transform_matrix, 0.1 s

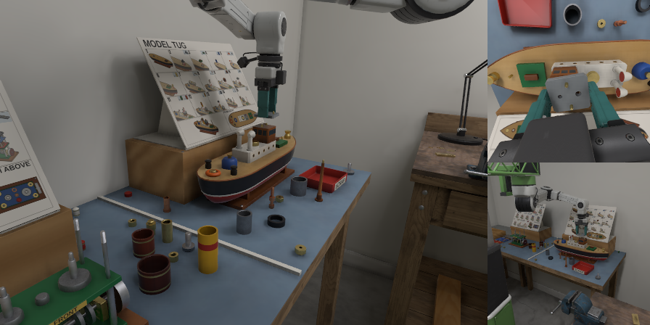R 647 -273 220, 0 0 -100, 8 100 0, 59. Base. Camera 428 626 376, 29 -90 -32, -95 -31 3
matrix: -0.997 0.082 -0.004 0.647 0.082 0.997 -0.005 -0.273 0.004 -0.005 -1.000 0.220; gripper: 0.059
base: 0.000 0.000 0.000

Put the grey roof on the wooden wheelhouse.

matrix: -0.979 0.203 0.003 0.654 0.203 0.979 0.001 -0.281 -0.002 0.001 -1.000 0.210; gripper: 0.052
